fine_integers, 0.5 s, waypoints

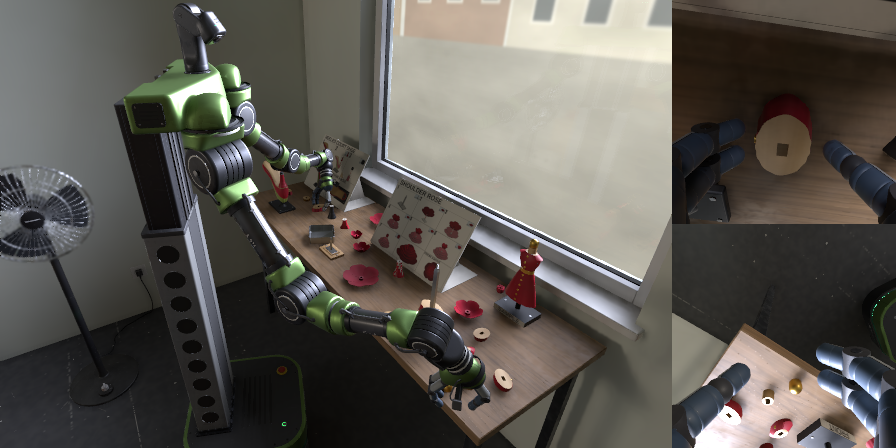R 568 -622 946, 7 15 -99, -91 42 -1, 52, tips 0 -35 146, 12 33 146, -12 34 147. L 403 634 823, -30 -10 -95, 42 -91 -3, 60, tips 0 39 145, 12 -38 146, -12 -38 146. Base. Camera 230 -1175 1737, 12 86 -49, 99 -15 -2
56753,-62196,94559,-16156,25232,1282,5170,0,-3536,14573,1151,3329,14628,-1151,3360,14651,40318,63419,82346,29931,6646,-4918,6015,0,3928,14499,1152,-3797,14648,-1151,-3796,14645,0,0,0

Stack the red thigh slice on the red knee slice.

56737,-62199,94554,-16148,25223,1300,5202,0,-3590,14541,1152,3331,14650,-1151,3354,14658,40213,63245,81961,29853,6388,-5109,2434,0,2852,14513,1151,-2767,14665,-1152,-2764,14663,-7,3,1
